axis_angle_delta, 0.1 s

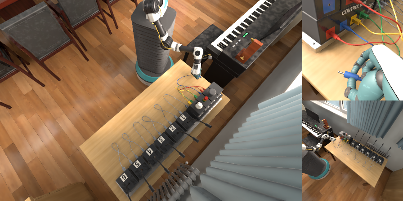R 569 -362 39, 44 -3 -90, -7 -100 0, 1, tips 18 34 106, 19 57 108, 7 45 63, -10 42 56, -21 40 52. Base. Camera 424 -1135 1199, -14 32 -94, 92 39 0

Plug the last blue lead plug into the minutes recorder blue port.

position: -0.5 -1.3 5.1; rotation: 0.01 0.01 -1.00 7.4; gripper: 0.0; thumb: 0.1 0.5 -0.3; index: 0.1 -0.4 -0.2; middle: 0.0 0.0 0.0; ring: 0.0 0.1 -0.1; little: 0.0 0.1 -0.1
base: 0.0 0.0 0.0
